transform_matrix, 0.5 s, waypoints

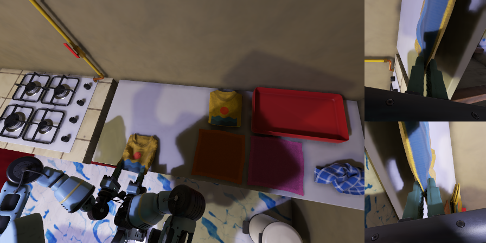R 470 -64 66, 92 2 -39, 39 -1 92, 7. L 474 61 65, 92 0 -38, -38 0 -92, 6. Base. Camera 457 -354 898, 33 16 -93, 16 -98 -11
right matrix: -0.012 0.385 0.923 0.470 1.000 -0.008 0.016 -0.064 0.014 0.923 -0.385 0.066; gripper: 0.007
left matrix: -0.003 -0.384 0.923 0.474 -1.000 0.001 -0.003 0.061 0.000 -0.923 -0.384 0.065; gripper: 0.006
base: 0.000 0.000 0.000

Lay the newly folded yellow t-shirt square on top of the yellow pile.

right matrix: -0.007 0.497 0.868 0.529 1.000 -0.002 0.009 -0.064 0.007 0.868 -0.497 0.258; gripper: 0.006
left matrix: 0.000 -0.502 0.865 0.531 -1.000 -0.001 -0.001 0.061 0.002 -0.865 -0.502 0.258; gripper: 0.004
